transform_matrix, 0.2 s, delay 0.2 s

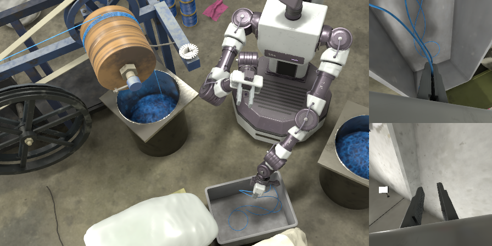R 607 -46 958, 96 22 18, -18 95 -25, 30. L 654 29 189, 38 -14 -92, 92 12 36, 2. Camera 1319 151 2149, -42 -27 -87, -36 93 -11
right matrix: 0.225 -0.177 0.958 0.607 -0.204 0.953 0.224 -0.046 -0.953 -0.246 0.178 0.958; gripper: 0.030
left matrix: -0.063 0.924 0.377 0.654 0.983 0.123 -0.136 0.029 -0.172 0.362 -0.916 0.189; gripper: 0.002

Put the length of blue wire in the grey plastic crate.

right matrix: 0.226 -0.174 0.958 0.607 -0.205 0.953 0.222 -0.045 -0.952 -0.246 0.180 0.919
left matrix: -0.064 0.924 0.377 0.654 0.983 0.123 -0.136 0.030 -0.173 0.362 -0.916 0.152; gripper: 0.000
